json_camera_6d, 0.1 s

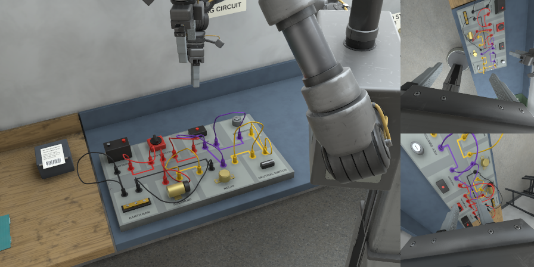R -18 -176 1558, 0 96 30, 15 29 -95, 40. L -32 -221 1145, 6 78 62, 16 -62 76, 110. Base. Camera 1135, -5 -78 -63
{"right": {"position": [-0.018, -0.176, 1.558], "rotation": [0.989, -0.046, 0.138, 0.146, 0.293, -0.945], "gripper": 0.040}, "left": {"position": [-0.032, -0.221, 1.145], "rotation": [-0.986, -0.057, 0.158, 0.159, -0.624, 0.765], "gripper": 0.110}, "base": [0.000, 0.000, 0.000]}

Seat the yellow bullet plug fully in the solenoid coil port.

{"right": {"position": [0.015, -0.196, 1.589], "rotation": [0.996, 0.022, -0.089, -0.091, 0.197, -0.976], "gripper": 0.040}, "left": {"position": [-0.032, -0.221, 1.145], "rotation": [-0.986, -0.057, 0.158, 0.159, -0.624, 0.766], "gripper": 0.110}, "base": [0.000, 0.000, 0.000]}
